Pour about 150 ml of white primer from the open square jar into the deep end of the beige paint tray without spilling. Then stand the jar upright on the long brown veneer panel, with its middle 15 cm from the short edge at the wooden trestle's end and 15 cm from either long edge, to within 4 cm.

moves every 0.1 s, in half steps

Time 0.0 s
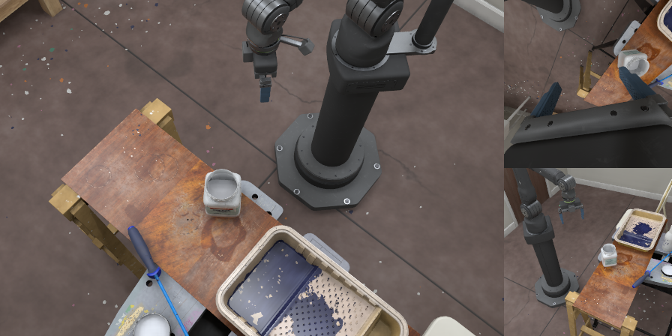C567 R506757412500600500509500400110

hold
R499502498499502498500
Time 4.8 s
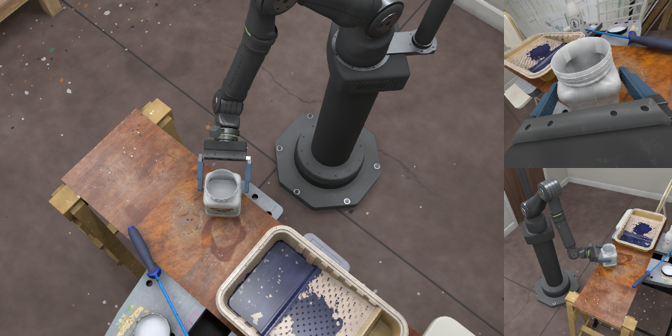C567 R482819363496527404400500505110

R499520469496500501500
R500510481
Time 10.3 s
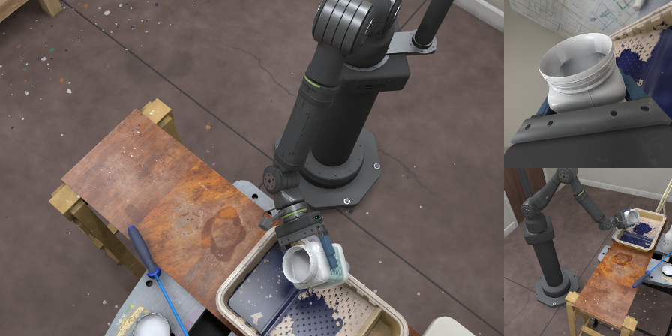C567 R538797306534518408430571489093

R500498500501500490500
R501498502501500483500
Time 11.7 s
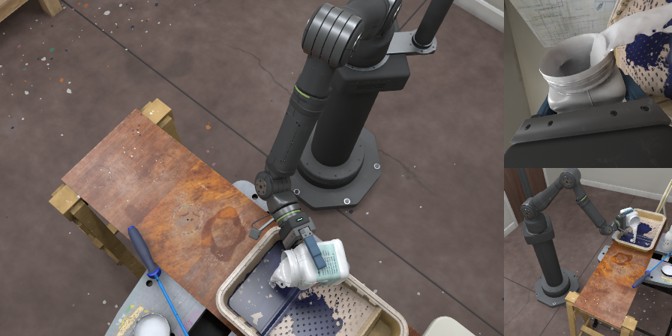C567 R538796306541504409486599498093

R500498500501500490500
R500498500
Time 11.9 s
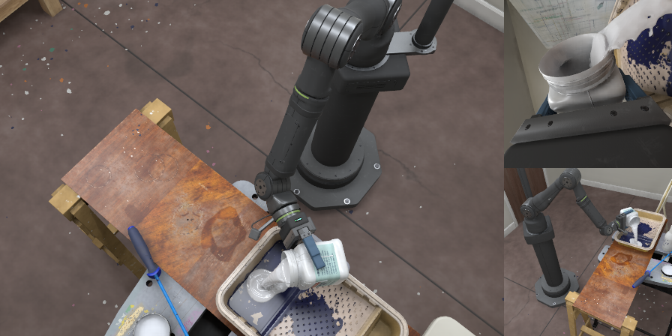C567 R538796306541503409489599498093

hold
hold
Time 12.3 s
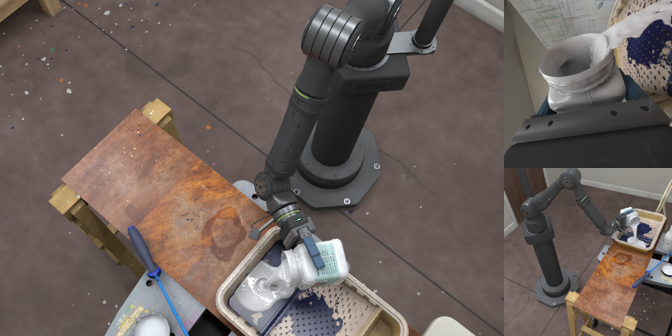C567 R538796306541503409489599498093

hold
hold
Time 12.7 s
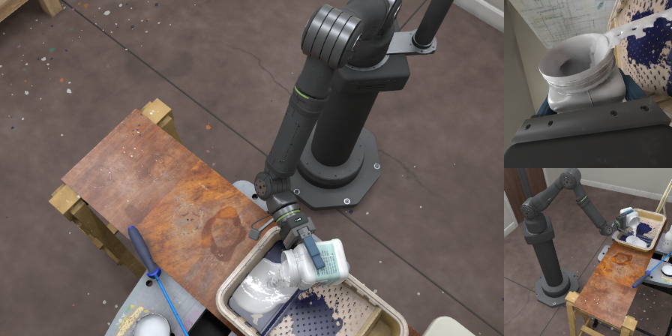C567 R538796306541503409489599498093

hold
hold
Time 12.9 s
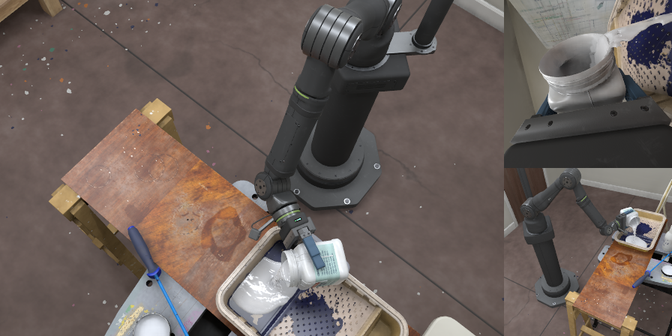C567 R538796306541503409489599498093

hold
hold
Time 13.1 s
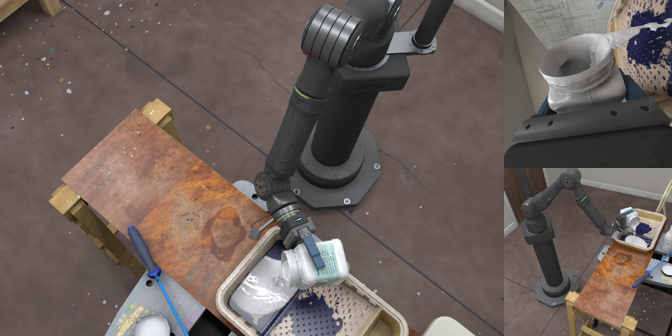C567 R538796306541503409489599498093

hold
hold
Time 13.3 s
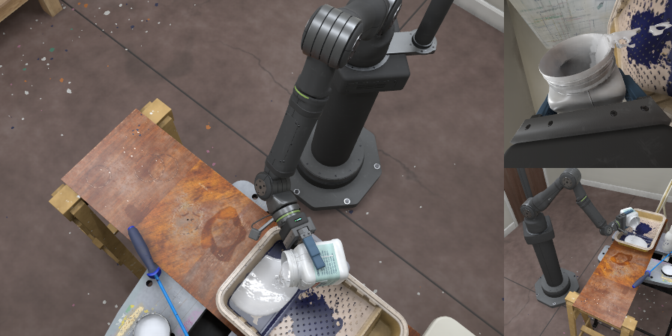C567 R538796306541503409489599498093

hold
hold
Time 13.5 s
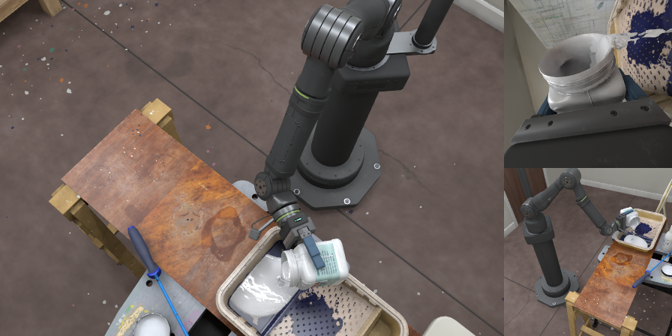C567 R538796306541503409489599498093

hold
hold
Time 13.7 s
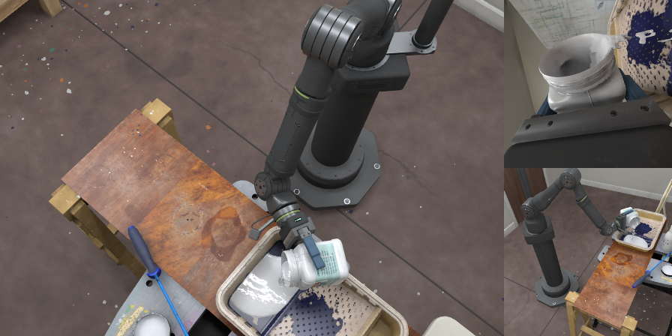C567 R538796306541503409489599498093

hold
R500500500499500503500
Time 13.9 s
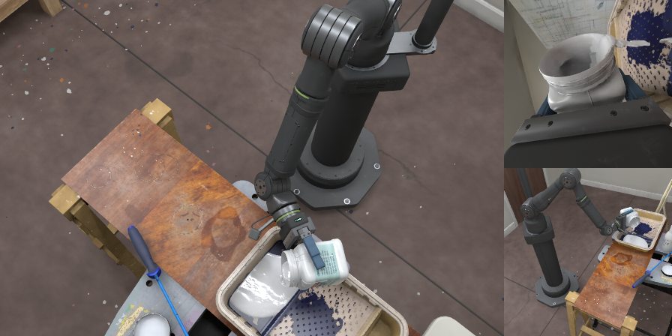C567 R538796306541503409489599498093

R501500502498500508500
R503500501497500517500
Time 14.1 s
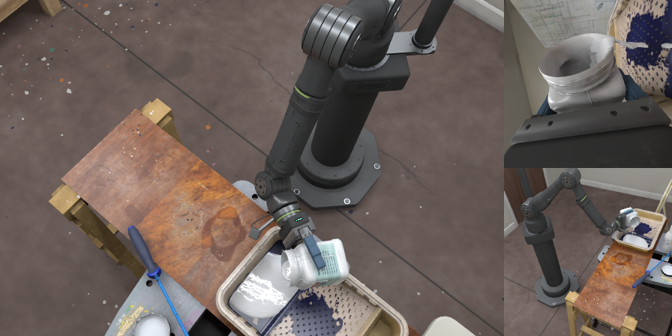C567 R538796306541504409486599498093

R504500499496500524500
R506500501495500529500
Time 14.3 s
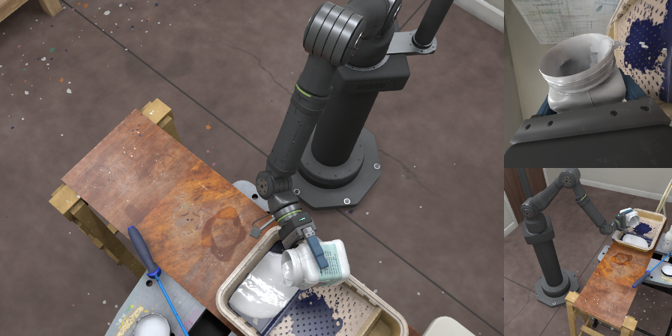C567 R538797306540507409474596496093

R506500501493500533500
R503500501493500533500
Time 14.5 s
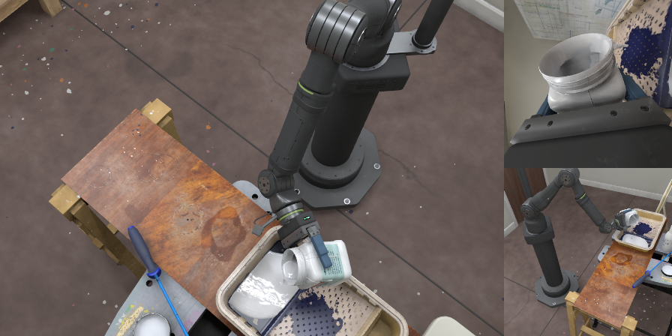C567 R539797307539510408462592494093

R500500500494500535500
R500500500495500537500
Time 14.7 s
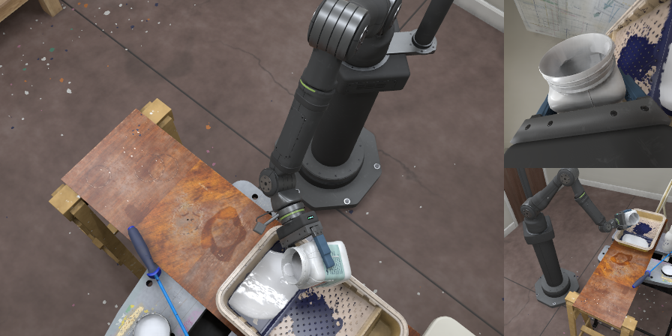C567 R539797307537513408449586492093

R500500500494500535500
R496500501494500535500
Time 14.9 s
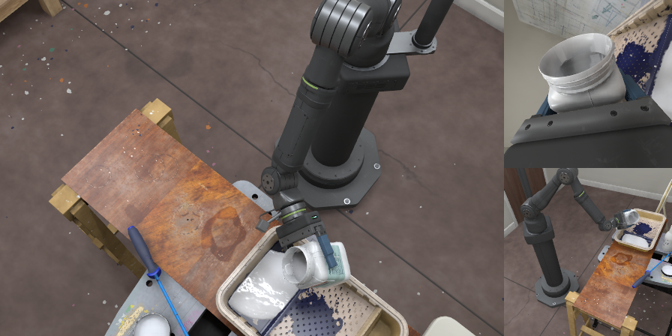C567 R539797307535516408438578490093

R489502502494500535500
R479500509494500535500
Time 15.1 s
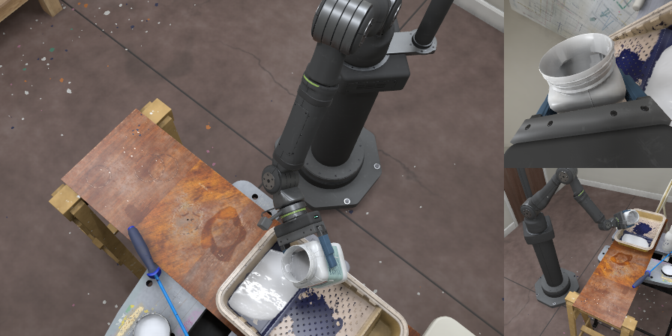C567 R537798307533519408428568488093

R466500517494500535500
R451500527494500535500
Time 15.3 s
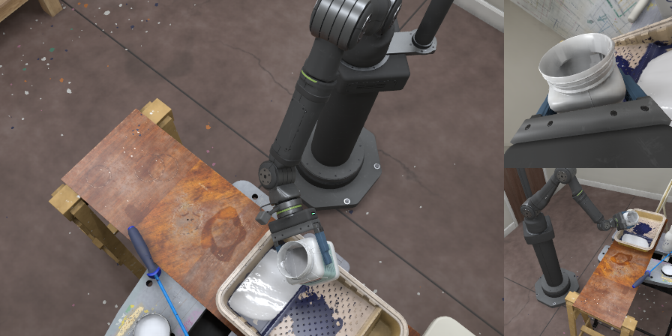C567 R533798309530521407419558487093

R439502538494500535500
R429500544494500535500
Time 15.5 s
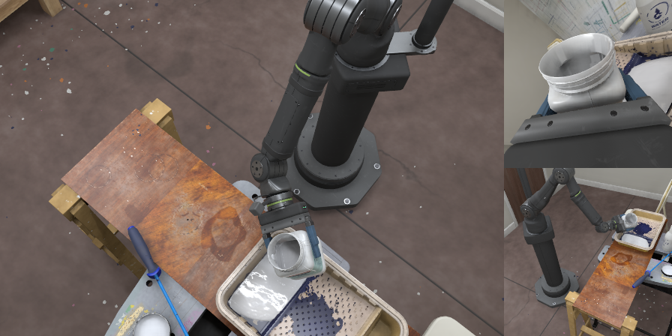C567 R527798313528523407414549486093

R422498549492500536500
R420500550493500533500
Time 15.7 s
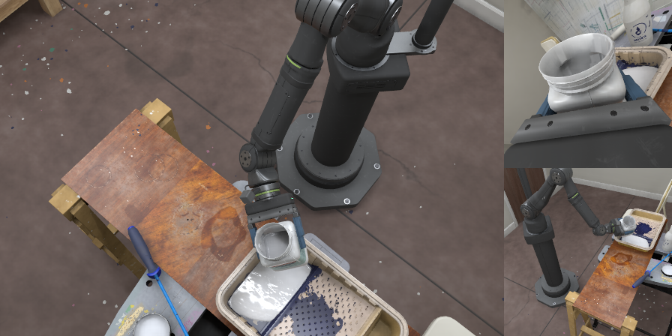C567 R519798318525524406408536485093

R422502549494500530500
R422504549496500527500
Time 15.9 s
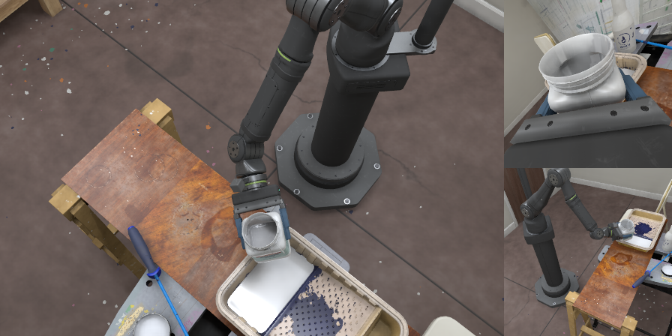C567 R508798325521525406404521484093

R420508550497500521500
R417510552497500514500
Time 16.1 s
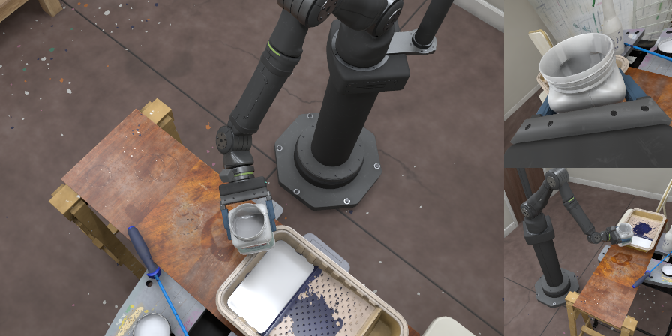C567 R499799331519526405402514484093

R412514555498500508500
R413516557499500506500
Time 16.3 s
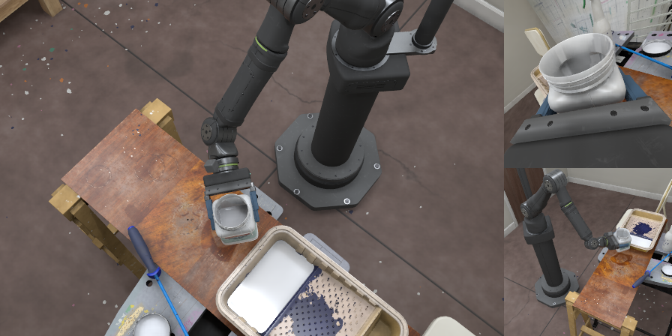C567 R489801337519526405402511484093

R415516556
R413516557499502503500
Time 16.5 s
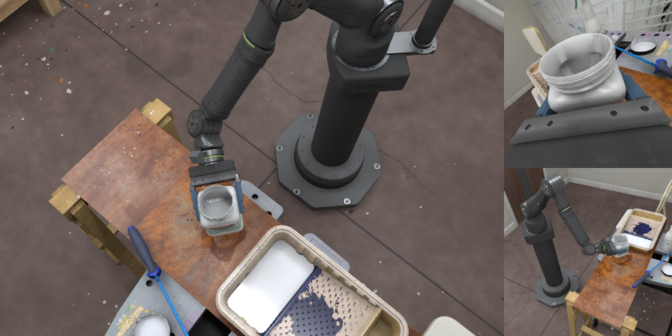C567 R480803343518526405402510484093

R413516554499500506500
R413514554499500506500
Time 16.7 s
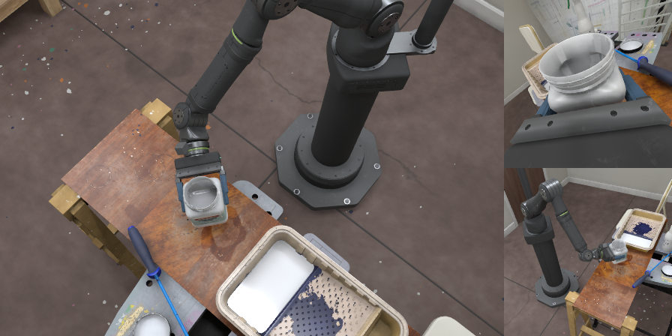C567 R470805349518526405402508483093

R412516555
R415516556498500504500
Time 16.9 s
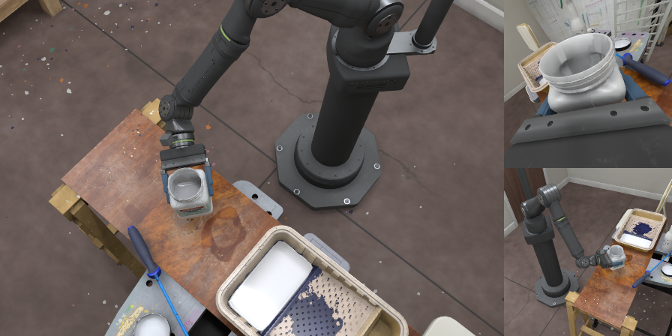C567 R463806354518526405402508484093

R416516555499500506500
R412516555499502506500
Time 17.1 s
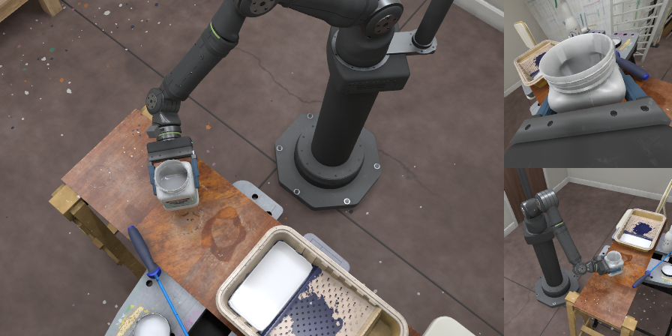C567 R454808360518526405402505483093

R412516555499502506500
R415516556
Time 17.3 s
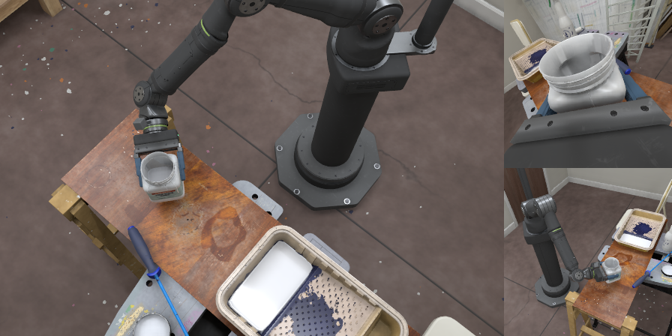C567 R444810366517526405401503484093

R416516555499500503500
R426520548499500503500
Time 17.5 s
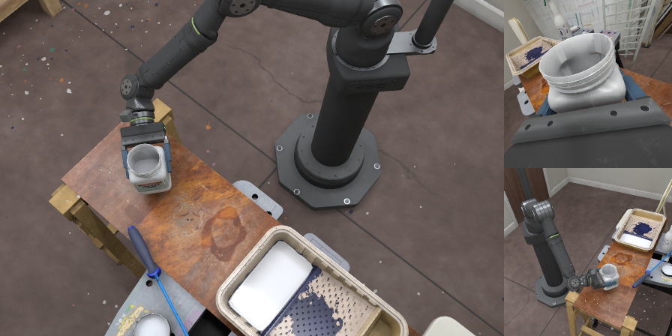C567 R433812374517526405401502483093

R439524538499500503500
R454526528499502503500
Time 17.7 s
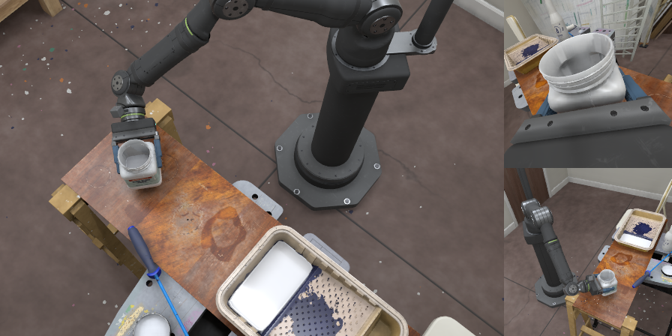C567 R428815377517526405401501483093

R470528520
R482524512
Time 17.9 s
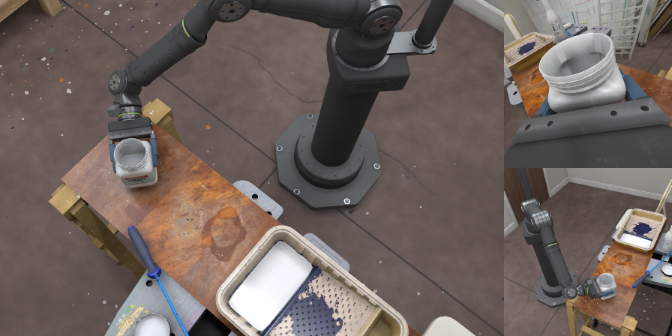C567 R424818379516526405401501484093

R492520505
R498512501
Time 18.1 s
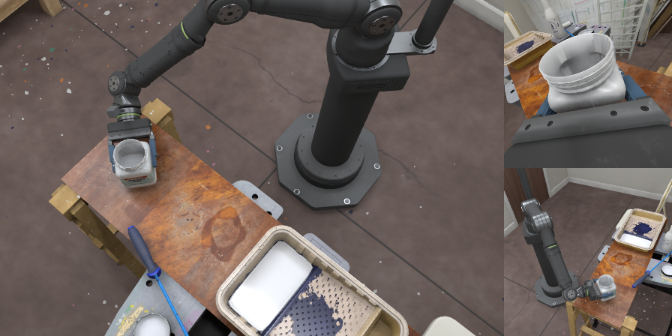C567 R423821380515526405401501484093

R500506500
R500502500
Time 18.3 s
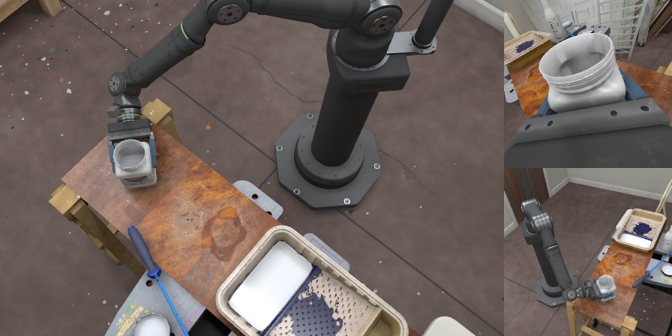C567 R423821380515526405401500484093

hold
R500502500500500500500
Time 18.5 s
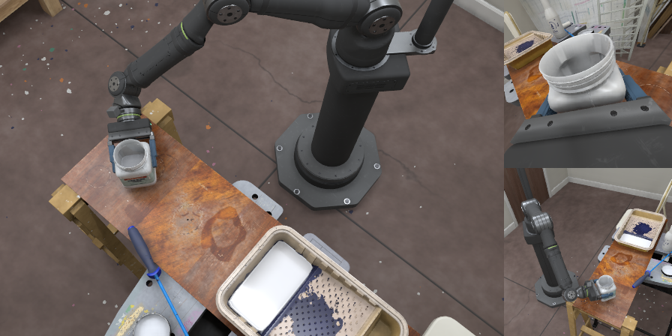C567 R423821380515526405401500484093

hold
hold
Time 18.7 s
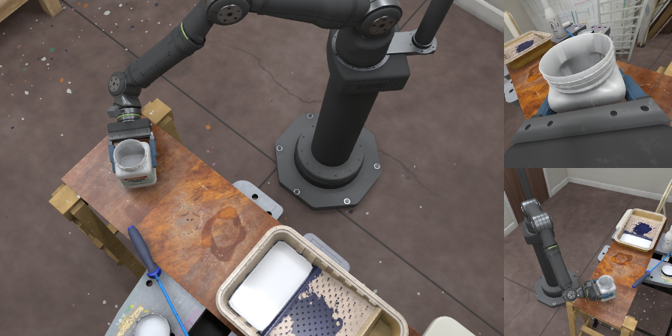C567 R423821380515526405401500484093

hold
hold
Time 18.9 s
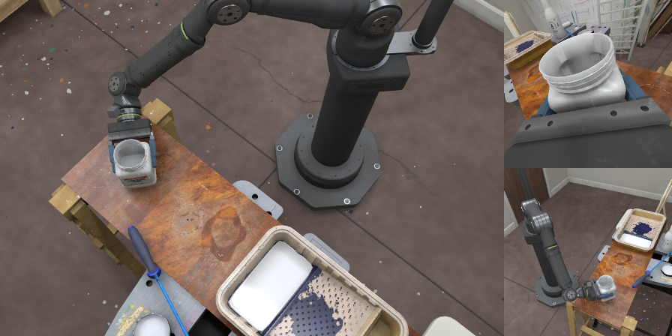C567 R423821380515526405401500484093

hold
R500500500
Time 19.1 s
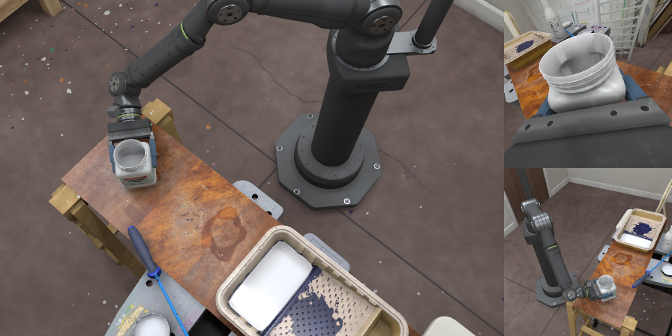C567 R423821380515526405401500484093

hold
hold
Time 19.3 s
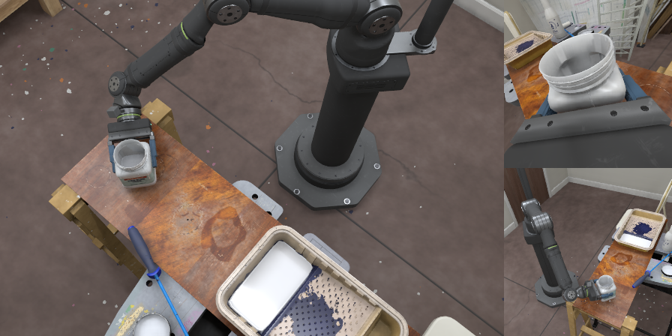C567 R423821380515526405401500484093

hold
hold
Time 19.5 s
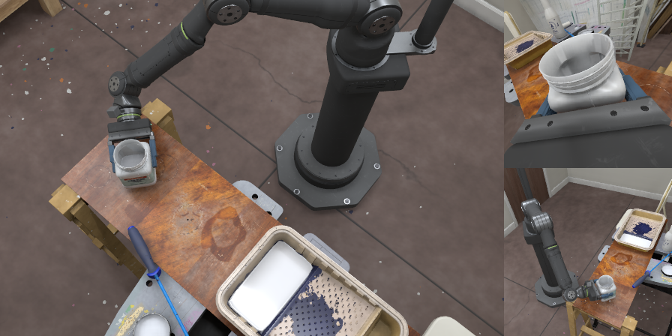C567 R423821380515526405401500484093

hold
hold
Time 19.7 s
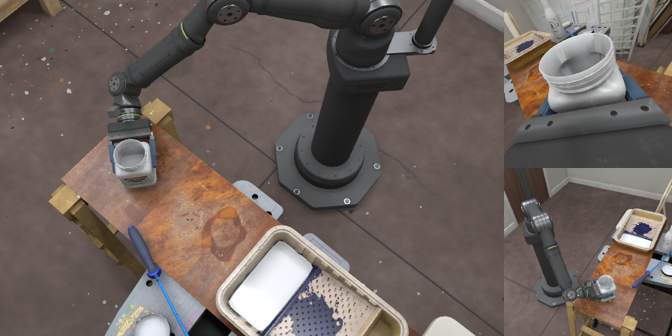C567 R423821380515526405401500484093

hold
R500500500500500500517
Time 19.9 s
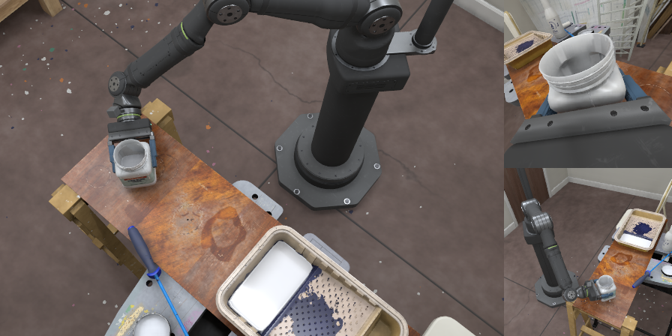C567 R423821380515526405401500484093

hold
hold
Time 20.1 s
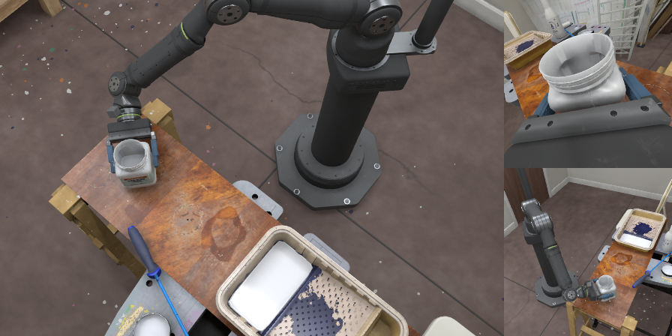C567 R423821380515526405401500484109

hold
hold
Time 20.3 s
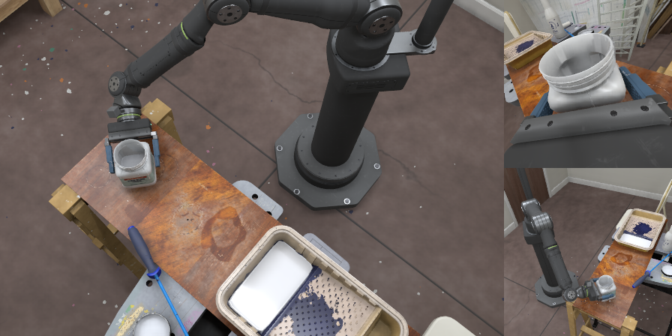C567 R423821380515526405401500484110

R499496503
R499488510
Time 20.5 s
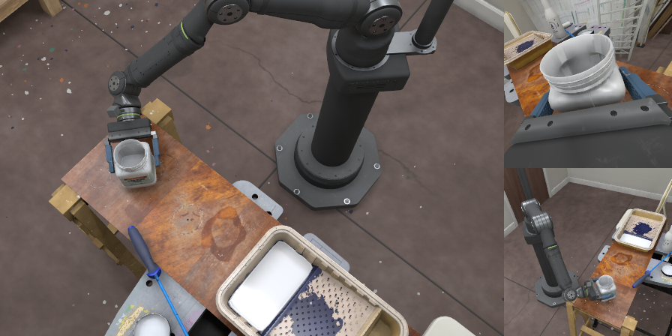C567 R423821380515526405401500484110

R496472519
R494456528
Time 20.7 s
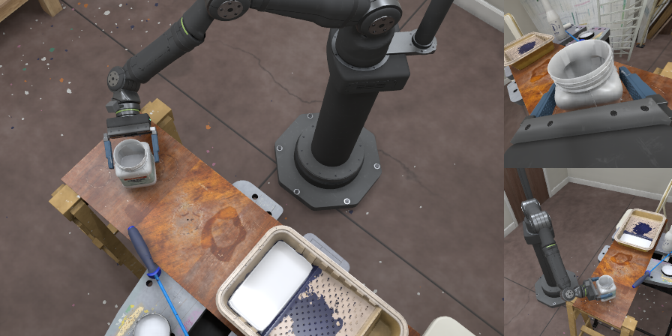C567 R423818382515526405401500484110

R494438538
R494426542
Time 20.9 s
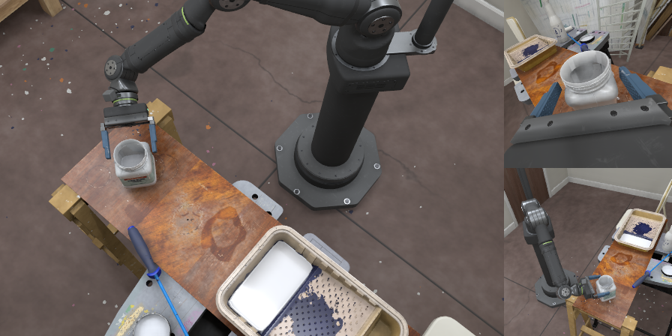C567 R422811386515526405401500484110

R494416542
R491412542
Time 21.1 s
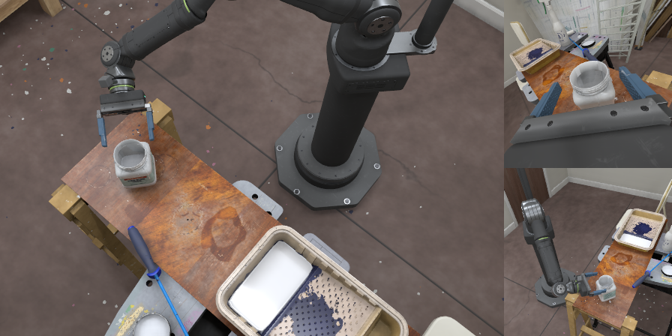C567 R421800392515526405401500484110

R493414540
R494424538
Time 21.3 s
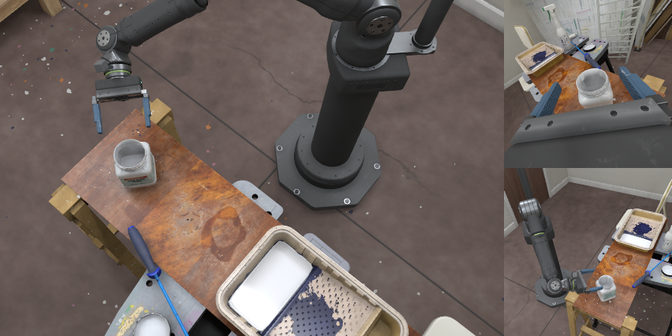C567 R421793396515526405401500484110

R496444527
R497464517
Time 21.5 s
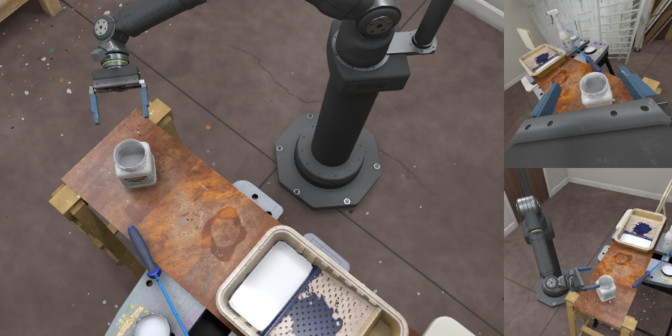C567 R420785399515526405401500484110

R498482508
R499492503
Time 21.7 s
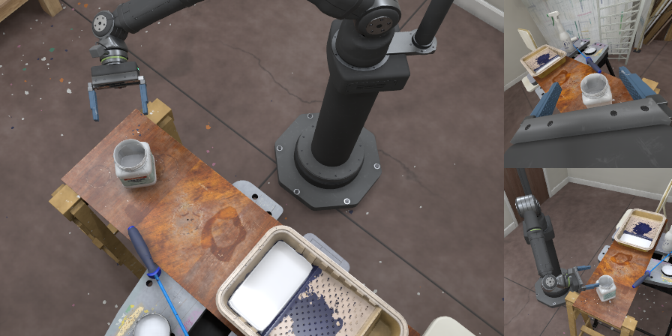C567 R420784400515526405401500484110

hold
hold
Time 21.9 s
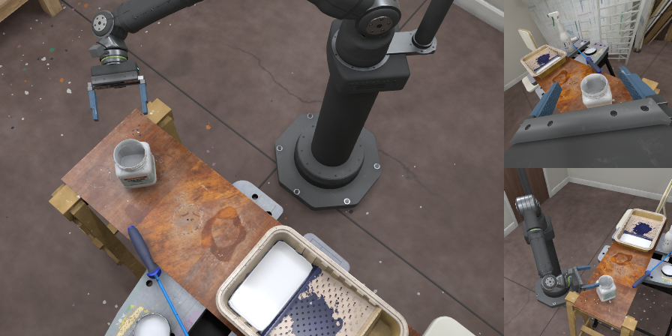C567 R420784400515526405401500484110

hold
hold
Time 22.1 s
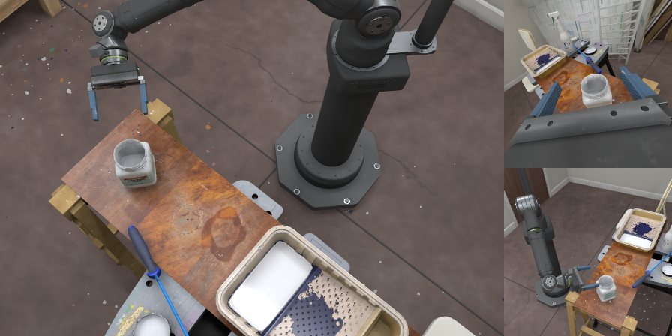C567 R420784400515526405401500484110

hold
hold
